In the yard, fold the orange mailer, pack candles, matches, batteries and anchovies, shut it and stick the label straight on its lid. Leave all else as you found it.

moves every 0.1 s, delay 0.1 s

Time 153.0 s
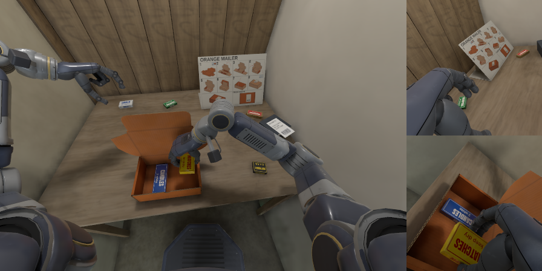C550 R481616312501600500400501491049t515510625i524575625m506574625r490542556l478542551e576596305 L423567356543590503447528420062t515492624i524415626m506415626r490460566l479461559e384576274 E500550

R495549499500501501500e502526482
R500547500e505524481
R501537499e504518484
R501526499e503512489
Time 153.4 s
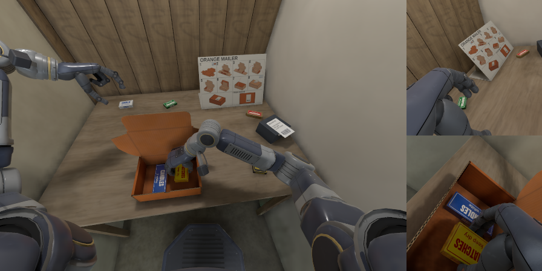C550 R479635312500600500400500492049t515510625i524575625m506574625r490542556l478542551e576606298 L423567356543590503447528420062t515492624i524415626m506415626r490460566l479461559e383576274 E500550

R501513499
hold
hold
hold
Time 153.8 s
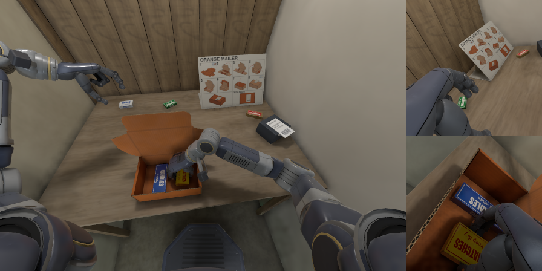C550 R479639312500600500400500492049t515510625i524575625m506574625r490542556l478542551e577607297 L423567356543590503447528420062t515492624i524415626m506415626r490460566l479461559e384576275 E500550

hold
R501498499t500506500i500497500m500496499
Rt500501500i500499500m500499500
R501497499t500499500i500502500m500502500
R501494499t500498500i500503500m500503500
R501481499t500497500i500504500m500504500
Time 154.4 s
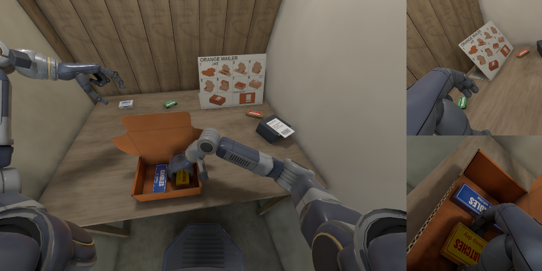C550 R479638312500600500400500492052t515508625i524576625m506576626r490542556l478542551e577607297 L423567356543590503447528420062t515492624i524415626m506415626r490460566l479461559e384576275 E500550

R501467499t500493500i500510500m500511500r500499502l500499501
R501457499500501500500t500487500i500517500m500518500r500497503l501497503
R503452499500504500500t500491500r500499506l501498505e498477518
R515455500500511500500t500497500r500500504l500499503e508480511
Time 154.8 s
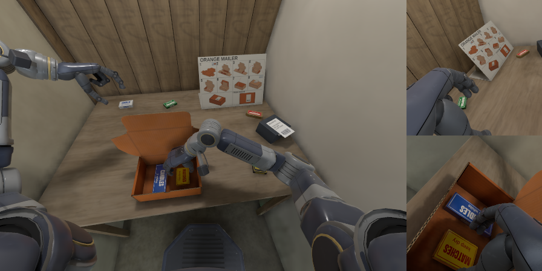C550 R480620312500600500400500494081t515497625i524592626m506593626r490540560l479539554e575599304 L423567356543590503447528420062t515492624i524415626m506415626r490460566l479461559e384576275 E500550

R529463502500519500500r500499503l500500502e520488500
R542478504500525500500i500501500r500500502l500501503e531499487
R549492504500528500500r500500502e536508477
R550499504499530500500r500500502e534512472
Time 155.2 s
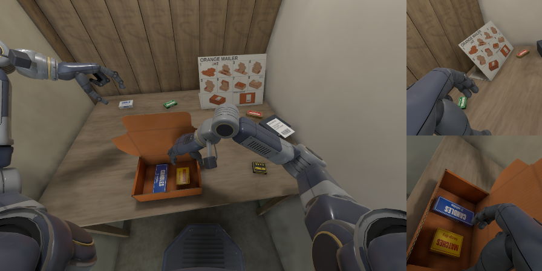C550 R496610314500600501404500529082t515498625i524595626m506595626r490540563l478540558e587598299 L423567356543590503447528420062t515492624i524415626m506415626r490460566l479461559e384576275 E500550

R548500504499531500500r500500502l500500501e530511471
R546500504500532500500r500500502e525510472
R546500504500532499500e521509473
R545501504500532499500l501499501e517507475
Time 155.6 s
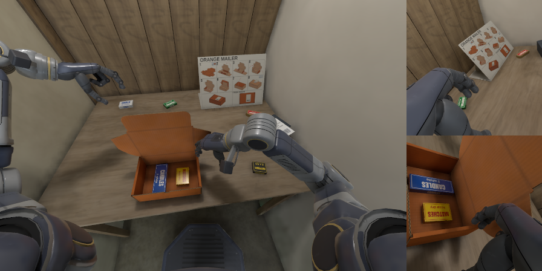C550 R513609315499600500424499565082t515498625i524595626m506595626r490540565l478540559e599603286 L423567356543590503447528420062t515492624i524415626m506415626r490460566l479461559e383575275 E500550

R545501505500532499500
R547502505500531499500
R548502506500531499500
R549503507499531500500e511506475
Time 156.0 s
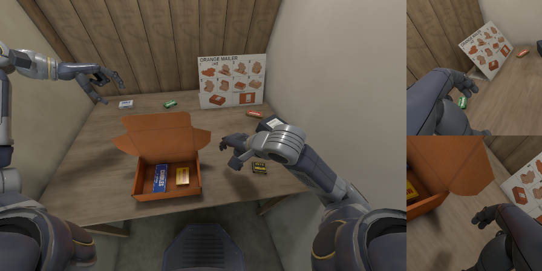C550 R536610318500600501468499595082t515498625i524595626m506595626r490540566l479539559e604606275 L423567356543590503447528420062t515492624i524415626m506415626r490460566l479461559e383576275 E500550

R550505507499530500500e510505473
R550510507500526499500e508508468
R548514507500522499500e504510465
R538520506500514499500
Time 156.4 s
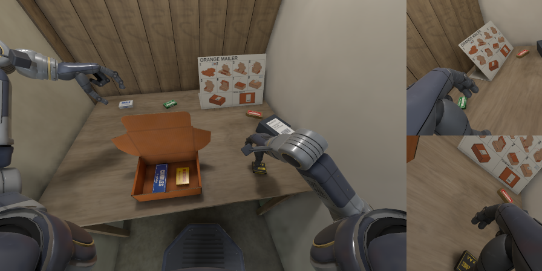C550 R555613321499600500504500600082t515498625i524595626m506595626r490540566l479539559e608610260 L423567356543590503447528420062t515492624i524415626m506415626r490460566l479461559e383576275 E500550

R526523504500507499500
R513515502
R504505500
hold
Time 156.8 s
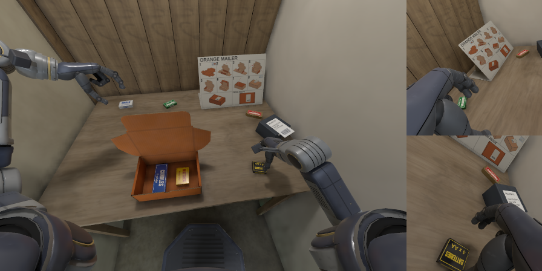C550 R564621323500600500514500599082t515498625i524595626m506595626r490540566l479539559e606614251 L423567356543590503447528420062t515492624i524415626m506415626r490460566l479461559e383576275 E500550

hold
R502508499t500502500i500496500m500496500
R503518498t500503500m500495500
R503523498i500496500
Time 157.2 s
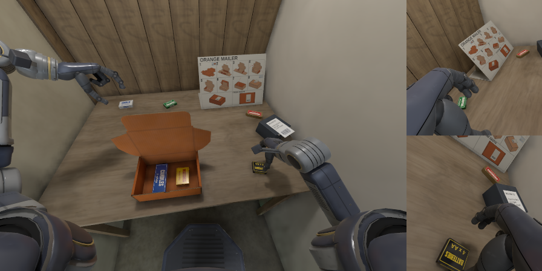C550 R565623323500600500514500599079t515499625i524593626m506593626r490540566l479539559e604616247 L423567356543590503447528420062t515492624i524415626m506415626r490460566l479461559e383576275 E500550

R503523498t500503500i500496500m500495500
R503522499i500496500m500495500e494505480
R502522499t500503500i500496500m500495500e496502481
R501520499i500496500m500495500e496502485
